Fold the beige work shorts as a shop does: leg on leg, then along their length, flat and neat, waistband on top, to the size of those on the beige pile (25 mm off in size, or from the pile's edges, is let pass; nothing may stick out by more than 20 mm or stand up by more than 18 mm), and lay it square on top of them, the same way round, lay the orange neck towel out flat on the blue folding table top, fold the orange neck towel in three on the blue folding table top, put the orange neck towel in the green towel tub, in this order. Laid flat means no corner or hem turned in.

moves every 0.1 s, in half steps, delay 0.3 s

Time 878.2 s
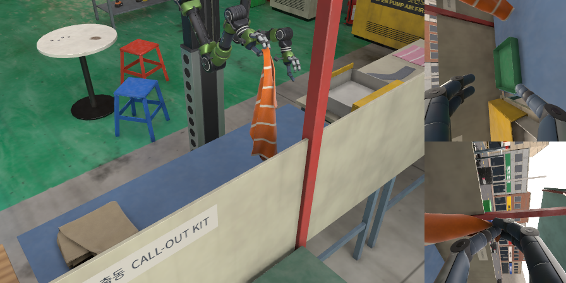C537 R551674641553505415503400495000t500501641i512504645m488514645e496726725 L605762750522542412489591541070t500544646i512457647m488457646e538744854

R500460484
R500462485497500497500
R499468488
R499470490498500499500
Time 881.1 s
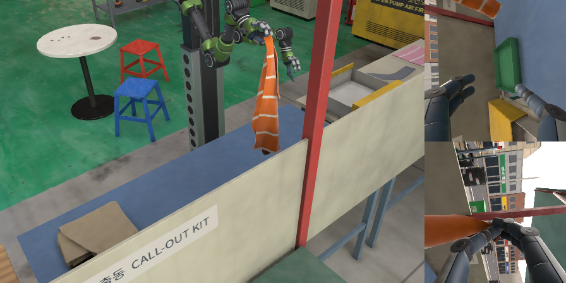C537 R552660634553500415500400500000t500501641i512504645m488514645e500717717 L605762750522542412489591541070t500544646i512457647m488457646e538744854

hold
hold
hold
hold
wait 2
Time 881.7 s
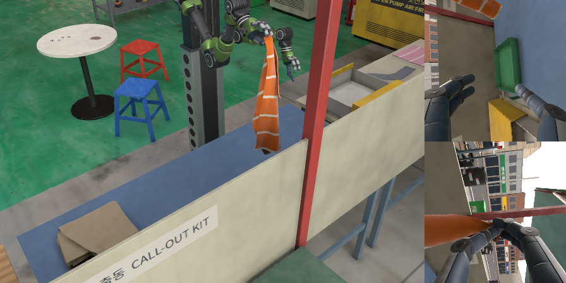C537 R552660634553500415500400500000t500501641i512504645m488514645e500717717 L605762750522542412489591541070t500544646i512457647m488457646e538744854

hold
hold
hold
hold
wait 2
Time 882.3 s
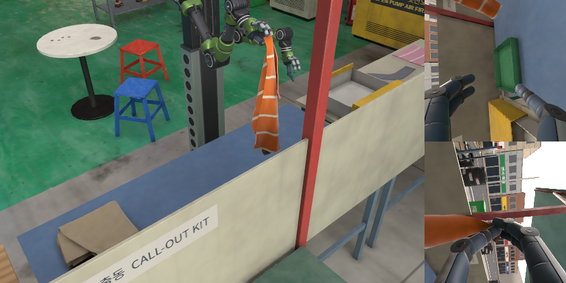C537 R552660634553500415500400500000t500501641i512504645m488514645e500717717 L605762750522542412489591541070t500544646i512457647m488457646e538744854

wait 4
R497498505499502504500 L493496498499500502500t500495500i500505500m500505500
R495500505496502507500 L489494491497502505500
R495500505495502512500 L481490484496502509500t500500499i500501500m500501500
R493502506494502514500 L478490481495502512500t500491498i500507499m500507499
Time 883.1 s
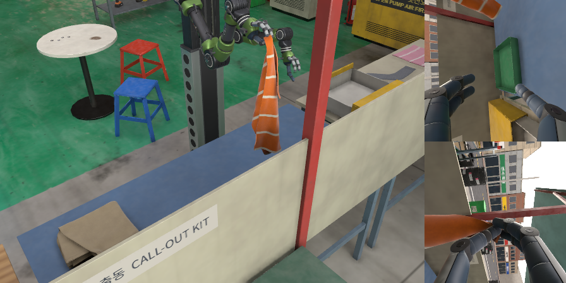C537 R552660634553500415500400500000t500501641i512504645m488514645e500717717 L605762750522542412489591541068t500543646i512458647m488458646e538744854

R493502504492500517500 L473486476494504516500t500499500i500501500m500501500
R491502505491500519500 L469486471493504519500t500491499i500507499m500507499
R489502505488500524500 L466482468491506521500t500503501i500498500m500498501
R488502508488500526500 L461482465490506524500
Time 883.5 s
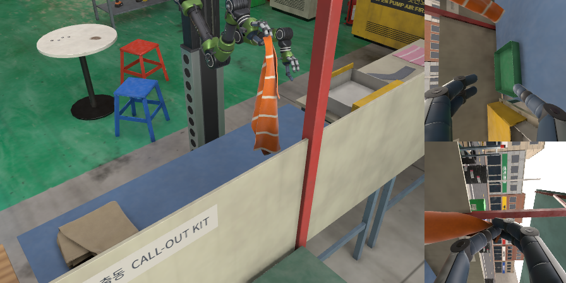C537 R551660635552501415507400503000t500501641i512504645m488514645e500718717 L602760747519541411484591539056t500537645i512464646m488464646e540745853

R488504508487500528500 L458478460490508524500
R486504508486500531500 L455478456488508526500m500499500
R486506508485500535500 L452478455489510528500
R484506509483498538500 L452476453490510532500
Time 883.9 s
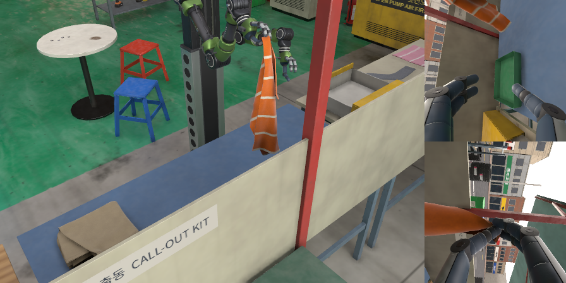C537 R549661635552503415520403509000t500501641i512504645m488514645e501718718 L596758741511539409474590535059t500539646i512463646m488462647e542745851

R484506509482498540500 L451474449490512532500
R482506509480498541500 L451474449491512534500
R482506509481498543500 L451474449490514532500
R482506509481498543500 L451472451490514532500
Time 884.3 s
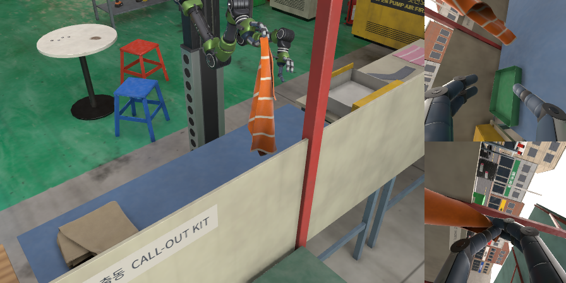C537 R547662636552505415539410518000t500501641i512504645m488514645e501719720 L589754733501534406462587531060t500539646i512462646m488462647e546746847

R482506509481498543500 L454474452492514531500
R482506509480496541500 L456474452492514531500
R482506509480496541500 L456474454494514531500
R482506509481496543500i500477487 L459476455494514531500
